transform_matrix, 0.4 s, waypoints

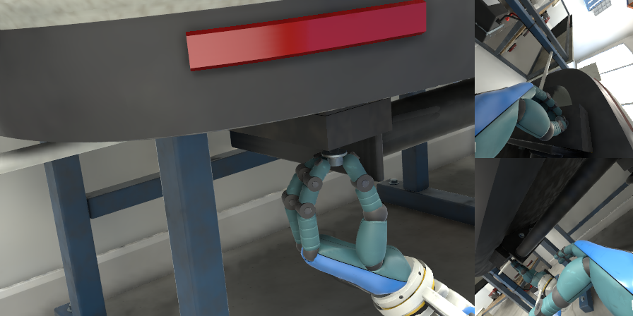R 346 46 97, 12 99 1, 99 -12 0, 96, tips 15 -12 123, 21 106 124, 4 106 125. L 452 246 175, -1 1 100, -57 -82 0, 12, tips 18 -33 124, 23 -59 124, 6 -59 124. Base. Camera 8 667 363, 79 -56 -27, -60 -79 -11
right matrix: 0.003 0.993 0.118 0.346 -0.005 -0.118 0.993 0.046 1.000 -0.004 0.005 0.097; gripper: 0.096; thumb: 0.015 -0.012 0.123; index: 0.021 0.106 0.124; middle: 0.004 0.106 0.125
left matrix: -0.824 -0.566 -0.007 0.452 0.566 -0.824 0.007 0.246 -0.010 0.002 1.000 0.175; gripper: 0.012; thumb: 0.018 -0.033 0.124; index: 0.023 -0.059 0.124; middle: 0.006 -0.059 0.124
base: 0.000 0.000 0.000

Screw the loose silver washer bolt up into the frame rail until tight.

right matrix: 0.003 0.993 0.118 0.346 -0.004 -0.118 0.993 0.046 1.000 -0.004 0.004 0.098; index: 0.021 0.106 0.125
left matrix: 0.060 -0.998 -0.005 0.451 0.998 0.060 0.007 0.246 -0.007 -0.005 1.000 0.175; gripper: 0.010; thumb: 0.016 -0.037 0.123; index: 0.023 -0.060 0.125; middle: 0.006 -0.060 0.125
